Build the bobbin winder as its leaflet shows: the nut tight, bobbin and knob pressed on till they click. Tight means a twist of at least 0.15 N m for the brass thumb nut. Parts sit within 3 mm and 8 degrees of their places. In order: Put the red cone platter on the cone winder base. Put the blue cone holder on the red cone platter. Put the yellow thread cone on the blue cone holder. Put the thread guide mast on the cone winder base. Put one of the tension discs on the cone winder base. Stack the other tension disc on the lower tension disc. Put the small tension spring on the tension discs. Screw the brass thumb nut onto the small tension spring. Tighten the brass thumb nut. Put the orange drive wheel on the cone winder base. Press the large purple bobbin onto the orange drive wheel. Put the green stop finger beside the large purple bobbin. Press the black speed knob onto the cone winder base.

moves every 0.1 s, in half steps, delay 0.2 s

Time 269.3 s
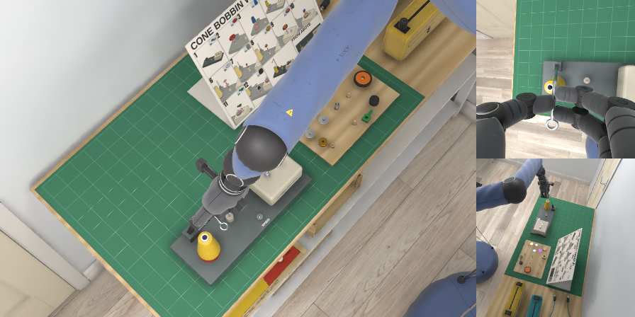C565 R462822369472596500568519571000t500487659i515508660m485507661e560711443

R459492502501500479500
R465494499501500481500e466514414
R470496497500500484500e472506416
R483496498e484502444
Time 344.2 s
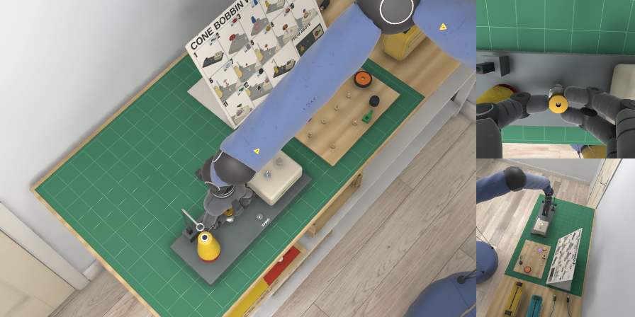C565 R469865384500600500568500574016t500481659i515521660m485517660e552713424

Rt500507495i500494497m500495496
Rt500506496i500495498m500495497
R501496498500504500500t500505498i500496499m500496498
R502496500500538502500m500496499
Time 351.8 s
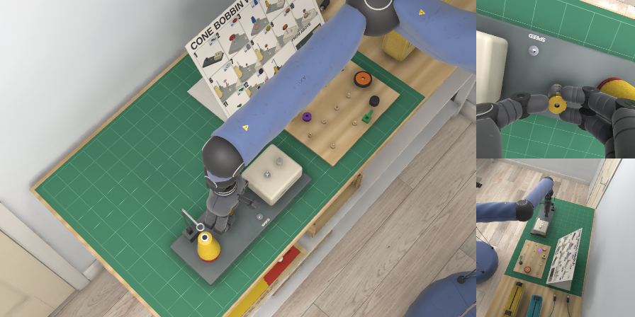C565 R470866385500600500441500419013t500480659i515516659m485516660e553748447

R500494492498558500500e496466483
R500492492498554500500e495462481
R500494492500546500500e496474483
R499494494500532500500
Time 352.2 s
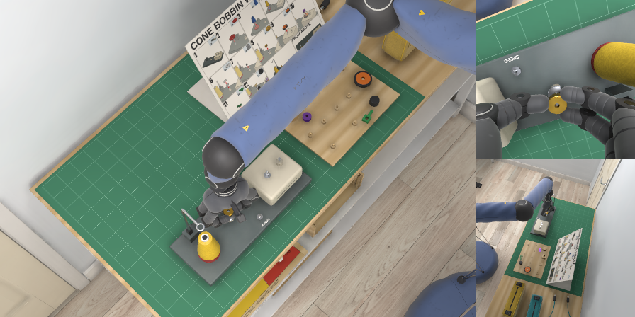C565 R470866385500600500407500463013t500480659i515515659m485517660e553746447

R499494496500522500500
R499494496500518502500
R499494496500518502500
R499494496500518500500i500499499m500491496
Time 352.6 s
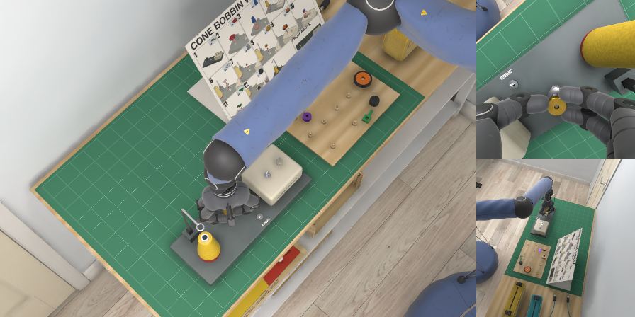C565 R470866384500600500401500488013t500480659i515513659m485518660e553743445

R500494498500524500500
R499494496500538500500
R499494496500538500500e498514499
R499496496500522500500
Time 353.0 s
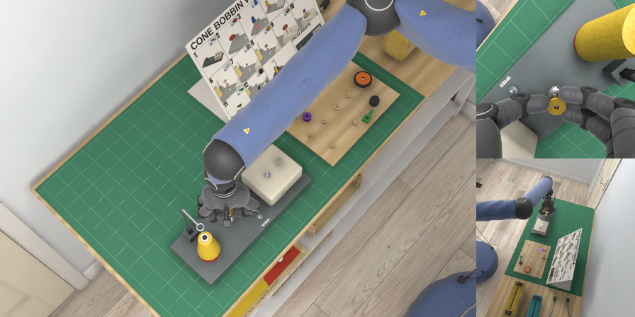C565 R470866384500600500400500504013t500480658i515513659m485518660e553745446

hold
hold
R497496497500498500500t500506497i500499500m500494497
R495494497498488500500t500502499i500499500m500498499
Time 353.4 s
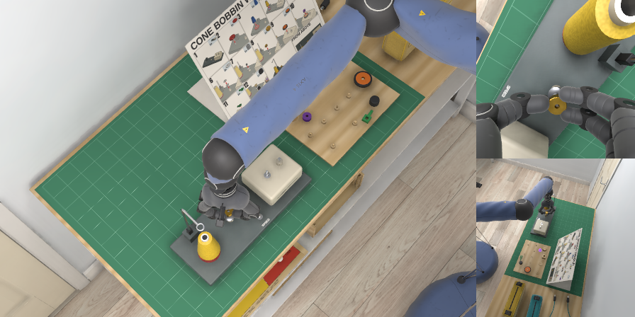C565 R470865384500600500402500521012t500481658i515513658m485517660e553747446

R497494497500452500500t500499500i500501500m500501500
R497496497502416500500t500499500i500502500m500503500e495472481
R499496496502400500500t500498499i500503499
R500496500500396500500i500502500m500502500e497464482
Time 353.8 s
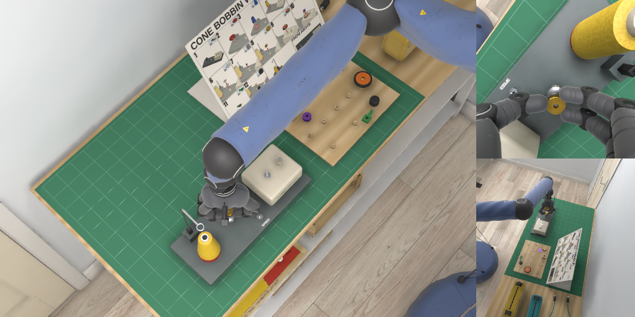C565 R470865384500600500400500498015t500478659i515514659m485518660e553746446

R499498502500396500500t500501499
R499498502500396500500t500502499i500501500e496466476
R500498500502396500500
R500496498502396500500t500502499e497462472
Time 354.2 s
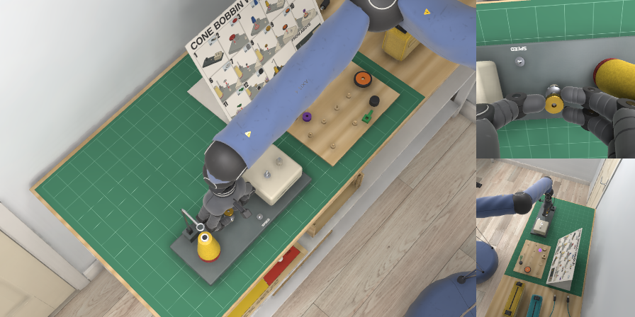C565 R469865384500600500429500429020t500476659i515516659m485520660e553737443

R501496496500394500500
R501496498500394500500t500502499e498462469
R500498498500394500500t500502499
R499498496500392500500e496464460
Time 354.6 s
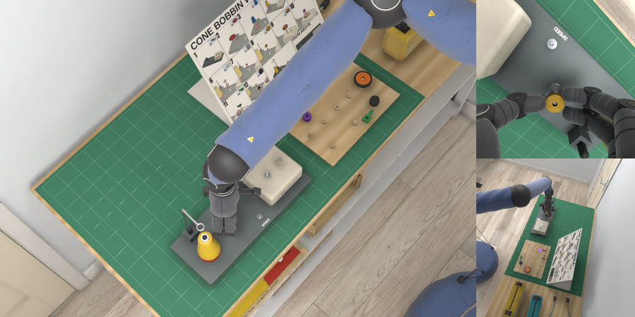C565 R469865385500600500501500400020t500476658i515517658m485520660e552728438

R501498498502392500500t500502500i500499500
R501496498502392501500t500502500
R501498498500392500500i500498499e497468457
R501496498500392500500
